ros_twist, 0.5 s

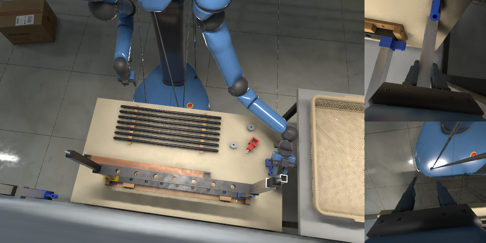R 140 -210 632, -7 0 -100, -8 100 1, 54. L 599 628 742, 82 -3 -58, 4 100 0, 32. Base. Camera 820 217 2010, -33 -6 -94, -13 99 -2

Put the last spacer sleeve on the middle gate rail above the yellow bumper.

right_twist: {linear: {x: 0.000, y: 0.000, z: 0.000}, angular: {x: 0.00, y: 0.00, z: 0.00}}
right_gripper: {position: 0.054}
left_twist: {linear: {x: 0.042, y: 0.016, z: 0.200}, angular: {x: 0.08, y: 0.02, z: -0.04}}
left_gripper: {position: 0.000}
cmd_vel: {linear: {x: 0.000, y: 0.000}, angular: {z: 0.000}}
